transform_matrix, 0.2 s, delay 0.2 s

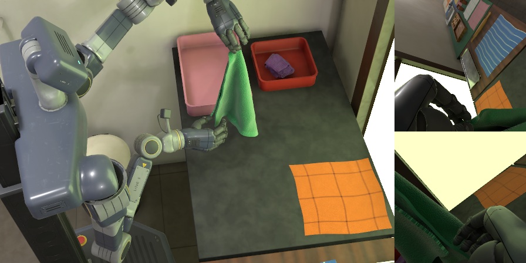R 459 38 156, 70 64 -31, 67 -74 0, 26, tips 15 25 124, 21 66 125, 4 65 125, -13 67 121, -28 67 109. L 525 54 423, 38 -17 -91, 16 98 -12, 0, tips 18 -38 125, 22 -54 127, 7 -50 126, -13 -47 122, -28 -49 110. Base. Camera 110 -959 1429, 17 60 -78, 94 -33 -5
right matrix: 0.230 0.671 0.705 0.459 0.204 -0.742 0.639 0.038 0.951 -0.003 -0.308 0.156; gripper: 0.026; thumb: 0.015 0.025 0.124; index: 0.021 0.066 0.125; middle: 0.004 0.065 0.125; ring: -0.013 0.067 0.121; little: -0.028 0.067 0.109
left matrix: -0.909 0.160 0.384 0.525 0.101 0.980 -0.171 0.054 -0.404 -0.117 -0.907 0.423; gripper: 0.000; thumb: 0.018 -0.038 0.125; index: 0.022 -0.054 0.127; middle: 0.007 -0.050 0.126; ring: -0.013 -0.047 0.122; little: -0.028 -0.049 0.110
base: 0.000 0.000 0.000

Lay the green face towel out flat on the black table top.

right gripper: 0.014; thumb: 0.015 0.030 0.124; index: 0.021 0.060 0.125; middle: 0.004 0.057 0.125; ring: -0.013 0.060 0.121; little: -0.027 0.058 0.109
left matrix: -0.909 0.161 0.384 0.525 0.102 0.980 -0.170 0.054 -0.404 -0.115 -0.907 0.424; thumb: 0.019 -0.073 0.108; index: 0.019 -0.031 0.116; middle: 0.005 -0.040 0.120; little: -0.027 -0.049 0.110
